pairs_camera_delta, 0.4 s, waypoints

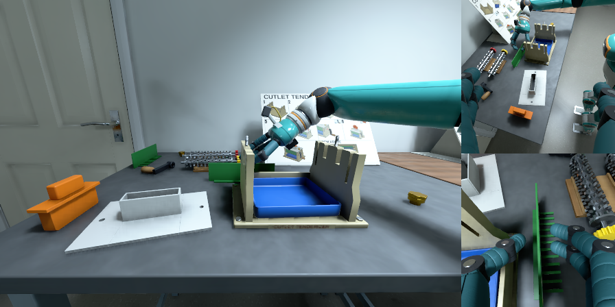R 45 18 418, -77 61 17, 2 -24 97, 28, tips 0 -23 146, 12 22 146, -12 22 147. L -322 -215 85, 79 44 43, 28 36 -89, 126, tips 0 75 145, 12 -74 147, -12 -74 147. Base. Head -4 15. Camera 186, 0 -97 -25

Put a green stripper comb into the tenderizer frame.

R: position x=-9 y=+18 z=+5 rotation rx=+0.3 ry=+0.0 rz=-0.1 grip=+1 thumb thumb_x=+0 thumb_y=+0 thumb_z=+0 index index_x=+0 index_y=+0 index_z=+1 middle middle_x=+0 middle_y=+0 middle_z=+1 | L: position x=+0 y=-1 z=+0
